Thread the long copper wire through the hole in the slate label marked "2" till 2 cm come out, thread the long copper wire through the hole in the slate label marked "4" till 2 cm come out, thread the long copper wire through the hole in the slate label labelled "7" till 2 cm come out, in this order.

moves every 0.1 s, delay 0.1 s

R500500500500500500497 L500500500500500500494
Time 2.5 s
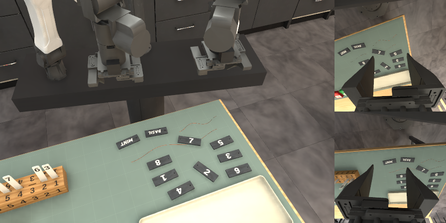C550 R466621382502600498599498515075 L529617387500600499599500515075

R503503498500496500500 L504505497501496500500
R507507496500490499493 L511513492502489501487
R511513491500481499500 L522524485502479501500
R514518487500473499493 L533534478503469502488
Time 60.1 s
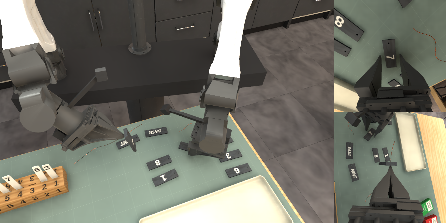C550 R473625338570570485508471405000 L516666355495600503532499595042

hold
L500508503501500501460
L500508503501500501460
L499508505502501500467
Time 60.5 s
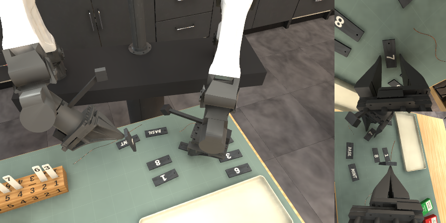C550 R473625338570570485508471405000 L516666355495600502532500595034

hold
hold
hold
hold
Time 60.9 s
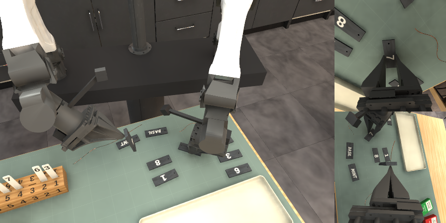C550 R473625338570570485508471405000 L516666355495600502533500595024

L499494502500501501500
L497478499499502502500
L493459495495504506500
L489441487490507511500
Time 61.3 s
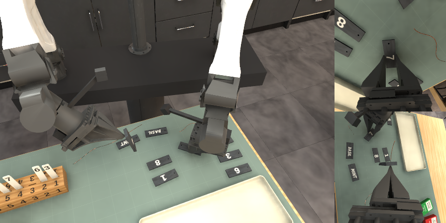C550 R473625338570570485508471405000 L516665356494600503533499594024

L481429479485512517500
L477424475482516522500
L477425476480518524500
L477427478481518525500
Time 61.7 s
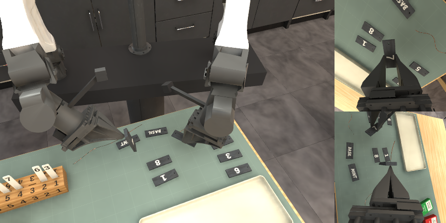C550 R473625338570570485508471405000 L510644350476597491544519588024

L476430479482518525500
L476434478483518524500
L476447480485516521500
L478464483489513517500
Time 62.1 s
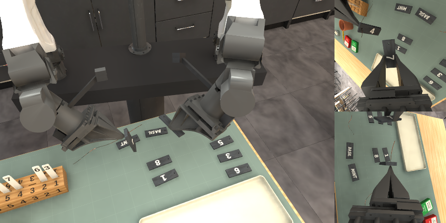C550 R473625338570570485508471405000 L501619342444580480551553568024

L482486488494508510500
L486499490497504505500
L490504494
hold
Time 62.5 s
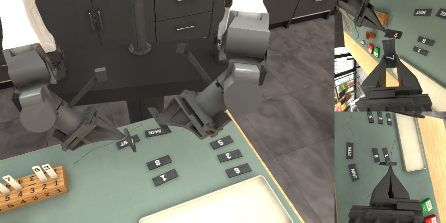C550 R473625338570570485508471405000 L494611337431569479549567556024

hold
hold
hold
hold
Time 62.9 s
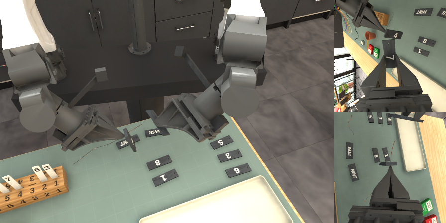C550 R473625338570570485508471405000 L493611337431569479550567556024

hold
hold
hold
hold
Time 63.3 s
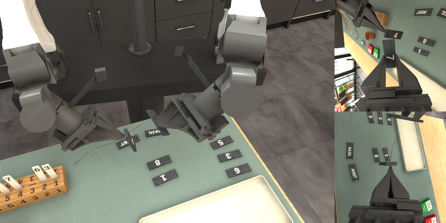C550 R473625338570570485508471405000 L493611337431569479550567556024

hold
hold
hold
hold
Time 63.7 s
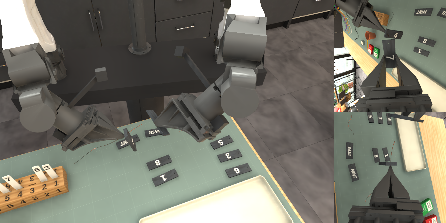C550 R473625338570570485508471405000 L493611337431569479550567556024

hold
hold
hold
hold
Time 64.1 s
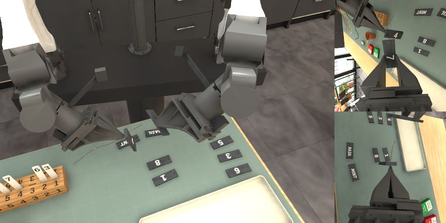C550 R473624338570570485508471405000 L493611337431569479550567556024

hold
hold
hold
hold
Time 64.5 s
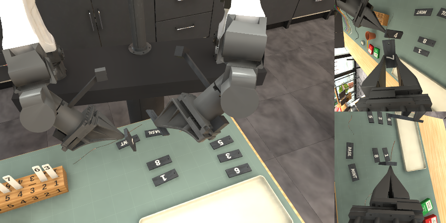C550 R473624338570570485508471405000 L493611337431569479550567556024

hold
L495502498500500501500
L494506498501500500500
L492509498
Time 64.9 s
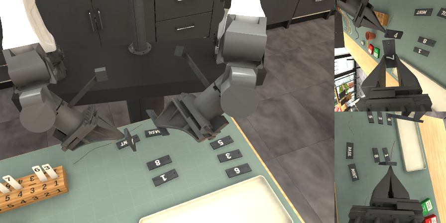C550 R473624338570570485508471405000 L493611337431569479550567556024

L490511497
L489512496
L489513496501499500500
L491513497
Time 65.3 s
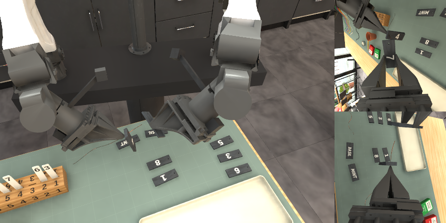C550 R473624338570570485508471405000 L490613336430569479550567555024

L493512498
hold
hold
hold
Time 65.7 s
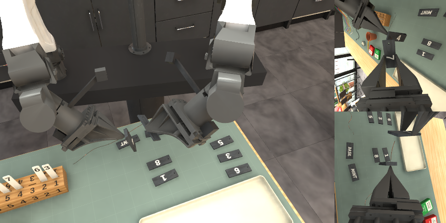C550 R473624338570570485508471405000 L488614336430568478549567556024

hold
hold
hold
hold
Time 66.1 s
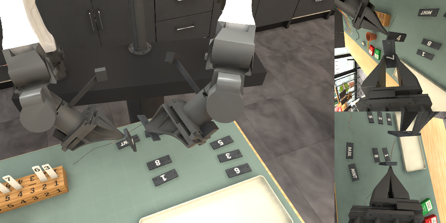C550 R473624338570570485508471405000 L488614336430568478549567556024

hold
hold
hold
hold
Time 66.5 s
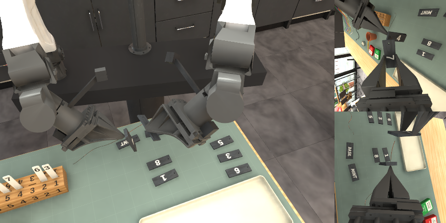C550 R473624338570570485508471405000 L488614336430568478549567556024

hold
hold
hold
R502496502500498498500 L498504500499502499500
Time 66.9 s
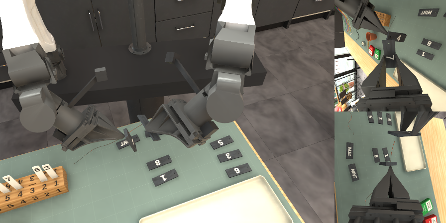C550 R473624338570570485508471405000 L488614336430568478549567556024

R503495503500497497500 L499501501496504499500
R504494505500497496500 L499501501495505499500
R504494505500497496500 L499501501495505499500
hold
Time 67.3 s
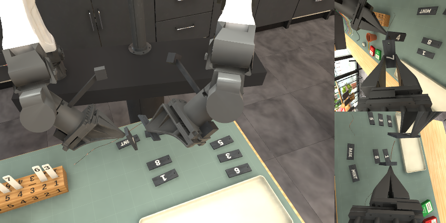C550 R473624339572569486509471405000 L489614336430568478551569552024

R501497502500498498500
hold
hold
hold
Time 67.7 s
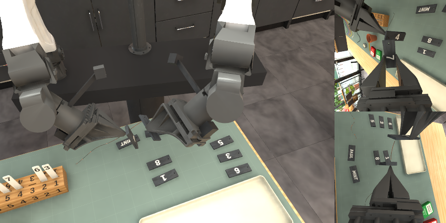C550 R473623339572568487510471405000 L489615336430568478553569549024

hold
hold
hold
hold
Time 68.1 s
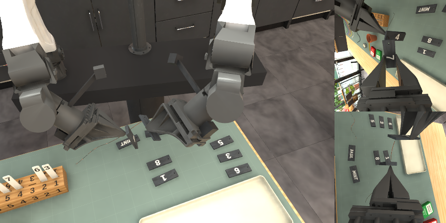C550 R474623339572568487510471405000 L489615336430568478553569549024

hold
hold
hold
hold
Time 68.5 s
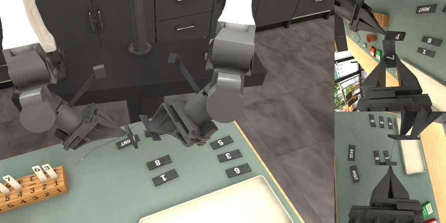C550 R474623339572568487510471405000 L489615336430568478553569549024

R502496503500498498500
R503495503501498497500
R503494503501498496500
R503494504501498496500
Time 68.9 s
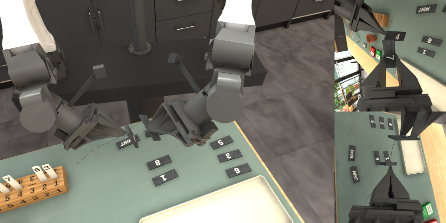C550 R474623339573567488510472405000 L489615336430568478553569549024

R502495503
R502496502
hold
hold
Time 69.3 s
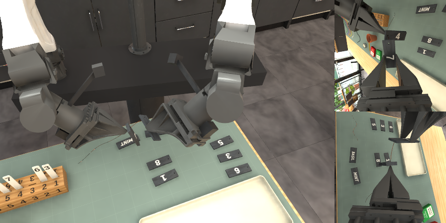C550 R474622340574566489511472405000 L489615336430568478553569549024

hold
hold
hold
L497499500498501500500
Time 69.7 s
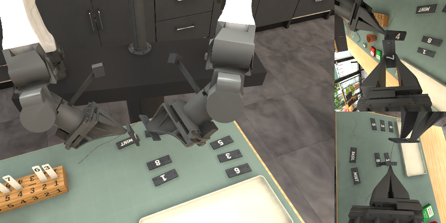C550 R474622340574566489511472405000 L489615336430568478553569549024

L495499500498500500500
L494501501499500500500
L493504503501499501500
L492508504507497503500
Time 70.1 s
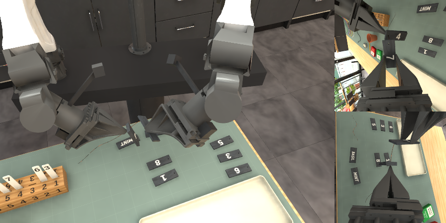C550 R474622340574566489511472405000 L488615336430568478553570549024

L492512504514494506500
L493512503519491509500
L495515502523489510500
L495517503526488510500
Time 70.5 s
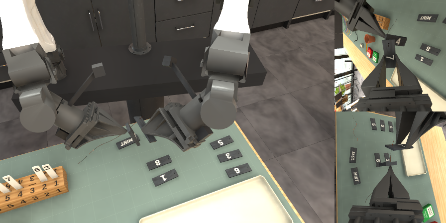C550 R474622340574566489511472405000 L486618337428567482545565562024

L497517503526488510500
L497515504526488510500
L497512504526487511500
L496507504525487511500
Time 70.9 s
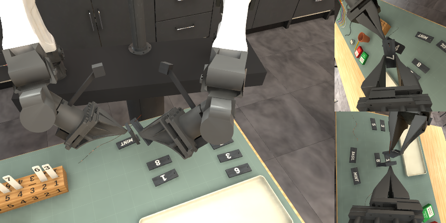C550 R474622340574566489511472405000 L484622338422562491527546585024

L496502505523488511500
L496499505518491510500
L497496505513493507500
L498493503506496505500
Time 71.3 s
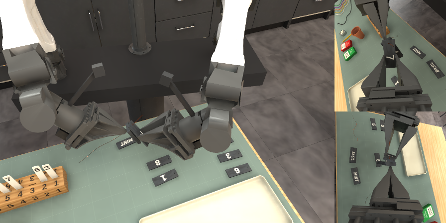C550 R474622340574566489511472405000 L482625340416554496509520598024

hold
L500493501
L500493501499500501500
hold
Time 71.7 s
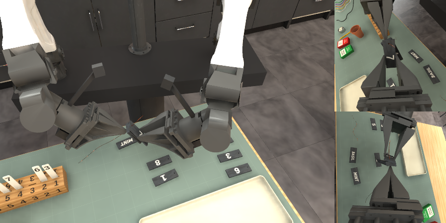C550 R474622340574566489511472405000 L482626340415552496504514599024

hold
L499495502499500501528
L498497502500501500500
L499497501
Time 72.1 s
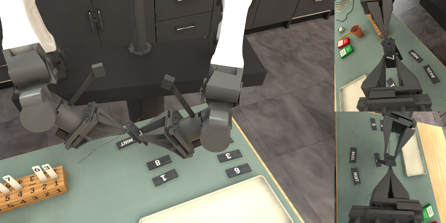C550 R474622340574566489511472405000 L482626341415552497505514599030

hold
hold
hold
hold
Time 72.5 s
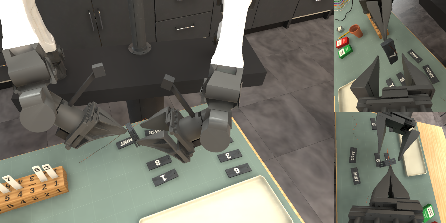C550 R474622340574566489511472405000 L482626341415552497505513599052

hold
R501496501501499498500 L500496500
R499497500503500497500 L505491500498500501500
R497496499506500497500 L512485501498501501500
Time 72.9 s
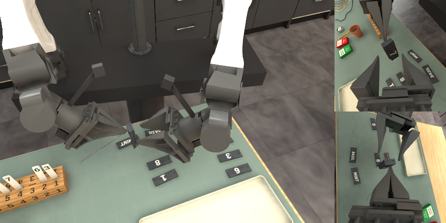C550 R474622340574566489510472404000 L482626341415552497505514599052

R492494497508501496500 L523480502497501501500
R487493495510501495500 L531476500495501500500
R485491495511502494500 L526478500489503496500
R485490495511502493500 L515482501481506491500
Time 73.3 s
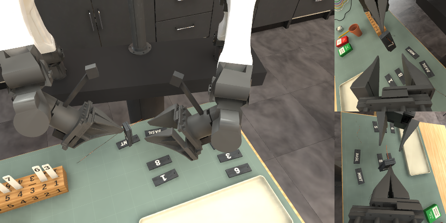C550 R471622340576565494509481402000 L489624342415553498506514599052

R486489495511502493500 L501489505473511485500
R486489494511502493500 L494493506466513481497
R488490494510502494500 L487497508463515479500
R492492496507501495500 L484498509462515479500
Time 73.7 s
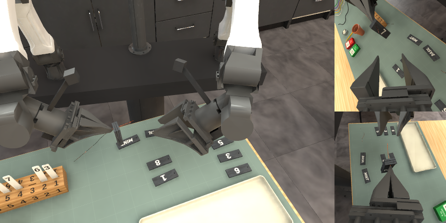C550 R465619338580560500504495400000 L492622343424565490522539589049

R496494497 L484500509463514479500
L486501509464513479500
L487500508465512481500
L487499507466510482500
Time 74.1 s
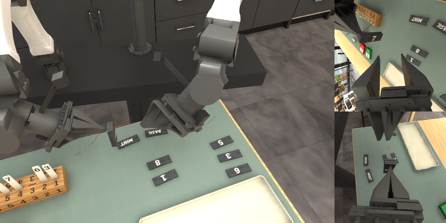C550 R463618338581559503503501400000 L486622346440574470550564558049

L486497507466509483500
L485496507466508483497
L485495508466507484500
L485495508467505485500
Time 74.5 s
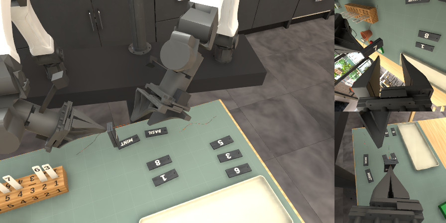C550 R463618338581559503503501400000 L481623348452569446571567522046

L485496508468503485500
L485496508469502486500
L485496508470500487500
L485496507472498487500
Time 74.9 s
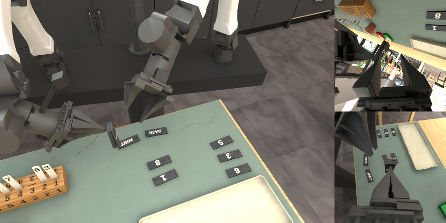C550 R463618338581559503503501400000 L475623351461551423584554493046

L486500504473494485500
L485506498474491482500
L483511492474486478500
L482510490474482476500
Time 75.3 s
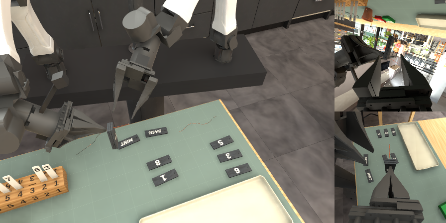C550 R463618338581559503503501400000 L469622351474526407593533484046

L484506491477484479500
L487501494483488485500
L493500497490493492500
L495500499
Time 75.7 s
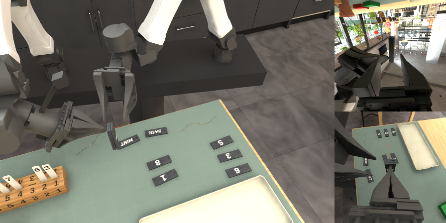C550 R463618338581559503503501400000 L465625348498502400600503498046

hold
hold
hold
hold
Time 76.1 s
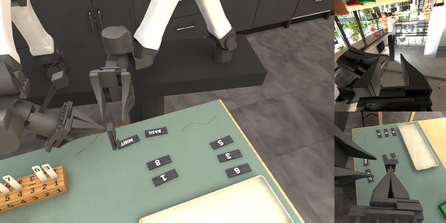C550 R463618338581559503503501400000 L464624347500498400600501500046

L498504496500497499500
L500505490501494499497
L501506485501492499500
L502505481500492500494
